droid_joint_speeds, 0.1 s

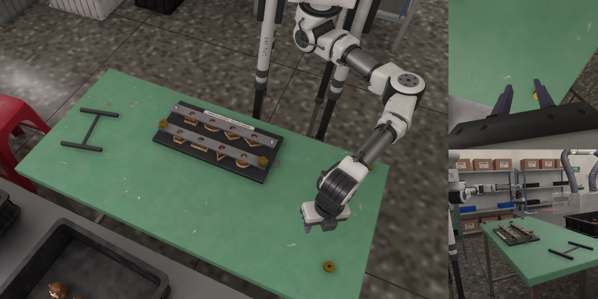R joints -48 96 93 81 -97 -88 127, 826 73 101, 0 -1 -100, -34 94 0, 43. Torso joints 614. Base. Camera 1264 -103 1023, -57 -11 -81, -19 98 0

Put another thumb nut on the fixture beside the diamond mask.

[0.28, -0.09, 0.07, -0.75, 0.12, -0.01, -0.20, 0.61, 0.000, 0.000, 0.000, 0.00]
